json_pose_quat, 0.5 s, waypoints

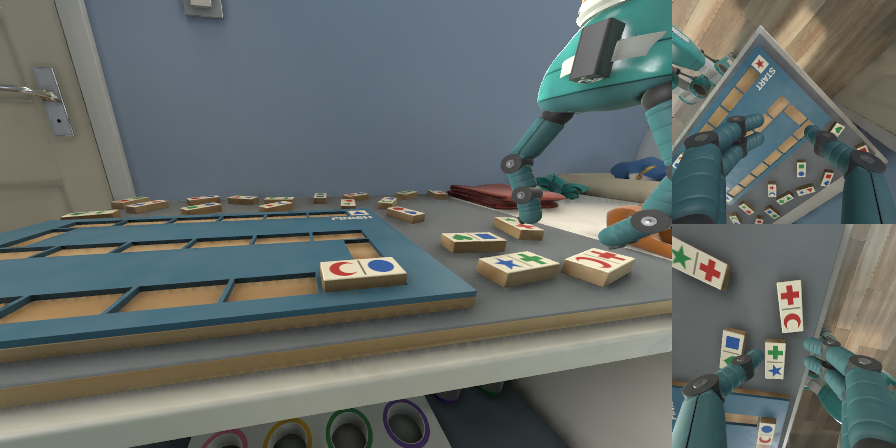R 391 -179 74, -2 0 -100, -88 -47 1, 44, tips 0 -31 145, 12 29 147, -12 30 147. L 338 394 218, 0 0 -100, 57 82 0, 44, tips 0 31 145, 12 -30 146, -12 -30 146. Base. Head 6 17. Camera 180 9 126, 95 10 -30, 10 -99 0
{"right": {"position": [0.391, -0.179, 0.074], "rotation": [0.003, 0.857, -0.515, -0.007], "gripper": 0.044, "thumb": [0.000, -0.031, 0.145], "index": [0.012, 0.029, 0.147], "middle": [-0.012, 0.030, 0.147]}, "left": {"position": [0.338, 0.394, 0.218], "rotation": [0.002, -0.298, -0.955, 0.000], "gripper": 0.044, "thumb": [0.000, 0.031, 0.145], "index": [0.012, -0.030, 0.146], "middle": [-0.012, -0.030, 0.146]}, "base": [0.000, 0.000, 0.000], "head": [0.100, 0.301]}

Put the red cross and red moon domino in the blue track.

{"right": {"position": [0.401, -0.222, 0.053], "rotation": [0.007, 0.870, -0.493, -0.004], "index": [0.012, 0.030, 0.147]}, "left": {"position": [0.338, 0.395, 0.218], "rotation": [0.003, -0.298, -0.955, 0.000]}, "head": [0.098, 0.301]}
